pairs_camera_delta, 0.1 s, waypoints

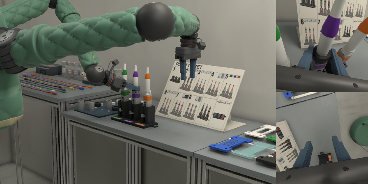R 203 -65 1862, 0 98 21, -71 14 -69, 46. L -11 -20 2172, 89 30 35, 31 19 -93, 37. Camera 591, 0 -98 -20

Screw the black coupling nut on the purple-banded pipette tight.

R: position x=+0 y=+0 z=-1 rotation rx=-0.3 ry=+0.0 rz=-0.4 | L: position x=-3 y=+0 z=+1 rotation rx=+0.5 ry=+9.6 rz=+2.6 grip=-9
